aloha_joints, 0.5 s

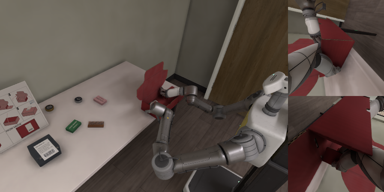R joints 29 18 -30 114 0 -60 -47, 715 -114 832, 89 -31 -33, 32 95 -3, 0, tips 17 42 134, 24 55 134, 9 54 135, -12 54 132. L joints 51 52 -52 115 53 -48 -34, 694 114 802, 69 1 -73, 2 100 3, 6, tips 17 -39 134, 24 -61 134, 6 -62 135, -11 -61 132. Torso joints 535. Base. Camera 182 1006 1748, 41 -66 -62, -81 -59 9
[0.897, 0.902, -0.909, 2.002, 0.923, -0.839, -0.594, 0.06, 0.017, -0.039, 0.134, 0.024, -0.061, 0.134, 0.006, -0.062, 0.135, -0.011, -0.061, 0.132, 0.515, 0.319, -0.528, 1.992, -0.008, -1.056, -0.820, 0.00, 0.017, 0.042, 0.134, 0.024, 0.055, 0.134, 0.009, 0.054, 0.135, -0.012, 0.054, 0.132, 0.535, 0.000, 0.000, 0.000]

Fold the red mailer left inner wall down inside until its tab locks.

[0.908, 0.910, -0.921, 1.962, 1.021, -0.803, -0.660, 0.01, 0.023, -0.081, 0.111, 0.021, -0.041, 0.125, 0.006, -0.051, 0.129, -0.011, -0.054, 0.129, 0.521, 0.430, -0.511, 2.045, 0.216, -1.031, -0.866, 0.00, 0.018, 0.053, 0.129, 0.023, 0.049, 0.132, 0.008, 0.051, 0.133, -0.012, 0.052, 0.131, 0.533, 0.000, 0.000, 0.000]
